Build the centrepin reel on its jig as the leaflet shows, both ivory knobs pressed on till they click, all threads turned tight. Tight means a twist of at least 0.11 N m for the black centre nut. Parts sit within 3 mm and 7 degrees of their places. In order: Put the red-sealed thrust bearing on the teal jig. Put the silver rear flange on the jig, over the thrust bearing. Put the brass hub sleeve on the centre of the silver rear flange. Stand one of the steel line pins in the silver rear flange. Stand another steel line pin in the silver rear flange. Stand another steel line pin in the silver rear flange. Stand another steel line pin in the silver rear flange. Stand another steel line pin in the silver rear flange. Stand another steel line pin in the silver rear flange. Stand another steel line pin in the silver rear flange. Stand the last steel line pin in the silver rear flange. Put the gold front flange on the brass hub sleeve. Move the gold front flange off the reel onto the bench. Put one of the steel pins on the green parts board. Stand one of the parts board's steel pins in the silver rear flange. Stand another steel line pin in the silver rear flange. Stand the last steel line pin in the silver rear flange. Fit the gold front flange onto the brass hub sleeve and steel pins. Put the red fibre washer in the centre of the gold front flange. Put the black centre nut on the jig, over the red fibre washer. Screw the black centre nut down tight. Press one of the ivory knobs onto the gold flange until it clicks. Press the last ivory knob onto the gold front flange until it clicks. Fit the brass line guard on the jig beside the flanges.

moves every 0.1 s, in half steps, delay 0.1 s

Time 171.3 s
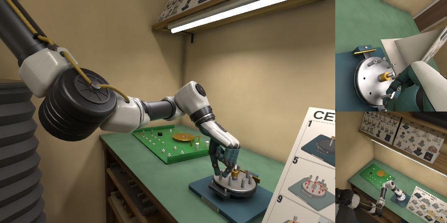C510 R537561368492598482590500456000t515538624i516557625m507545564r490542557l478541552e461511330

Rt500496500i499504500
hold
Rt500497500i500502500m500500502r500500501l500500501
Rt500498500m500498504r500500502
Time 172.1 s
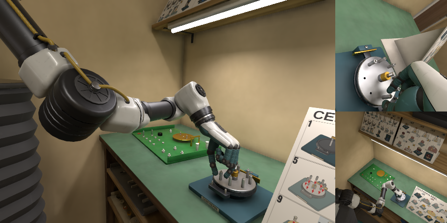C510 R537561368492598482590500455005t515532624i516561625m507543568r490540563l479539557e461511330

Rr500500502l500500502
Rm499500502
R498494500m499500502r500500501
R498484500m500500502r500500501
R496468503t500499500m500500502
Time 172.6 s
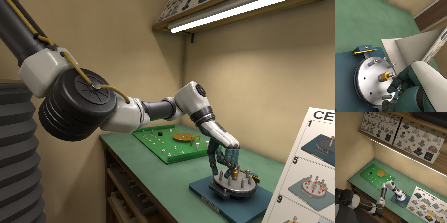C510 R537561368492598482590500455006t515532624i515563625m506543572r490540566l478539559e461511330

R490448516500494500500m500500502
R481438537502486502500m500501502
R466452570504474501500
R451476596504466501500
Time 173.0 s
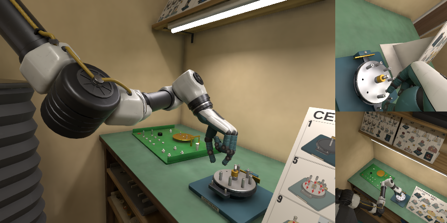C510 R534551375493598483593500463007t515531624i515562625m506543574r490540566l478539559e462510329

R444496611504460499500
R444502615504458499500
R444506615504456499500
R446506613504458499500
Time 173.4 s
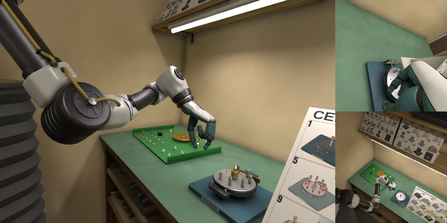C510 R524551397497599484600501490007t515531624i515562625m506543574r490540566l478539559e452519343

R446506611504458499500
R446506613504458499500
R446506613502458500500
R444506613502458498500
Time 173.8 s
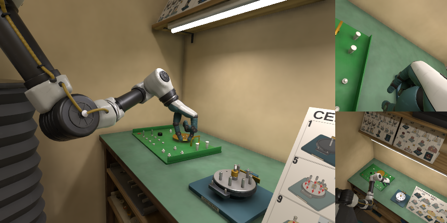C510 R514553419502599485598501519007t515531624i515562625m506543574r490540566l478539559e441524359

R444504611502458498500
R444506611502458498500
R446504611502458498500
R445506609502458498500
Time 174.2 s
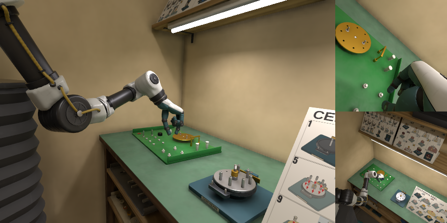C510 R503555441507599487589500546007t515531624i515562625m506543574r490540566l478539559e431524373

R446506611500458498500
R446506611500458498500
R446504611500458498500
R444504611500458498500
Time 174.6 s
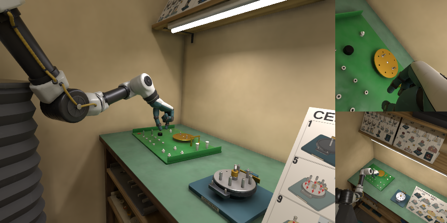C510 R493556463512599489572499569007t515531624i515562625m506543574r490540566l478539559e425519386

R445504609497458496500
R445506607497460496500
R451512594497464496500
R461516577498472498500
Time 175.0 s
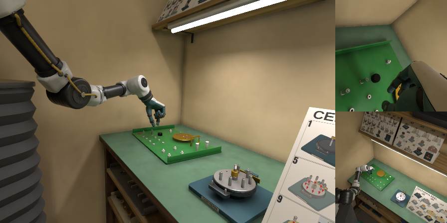C510 R483558484517598490552500586007t515531624i515562625m506543574r490540566l478539559e423510399

R476520546500482500500
R488520518
R498518500
R500508498
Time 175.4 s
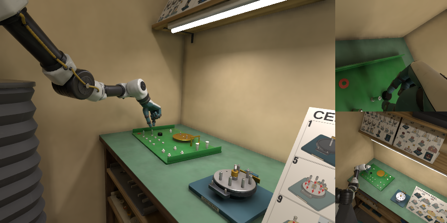C510 R480562490518598491544500590007t515531624i515562625m506543574r490540566l478539559e423506403

R500502498
hold
hold
hold
